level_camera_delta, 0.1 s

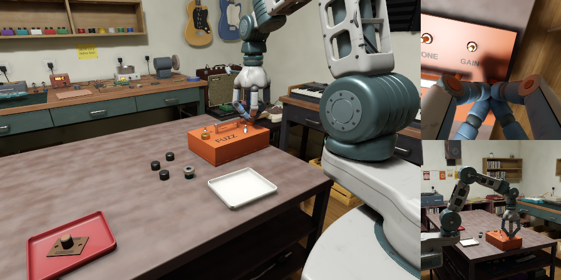R 126 249 751, 0 100 0, 100 0 1, 5, tips 0 -12 156, 12 0 156, 0 12 156, -13 0 156. Base. Camera 1222, -1 41 91, 100 3 0

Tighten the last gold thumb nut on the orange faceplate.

R500500500500458500498t500500500i499500499m500499499r502500499
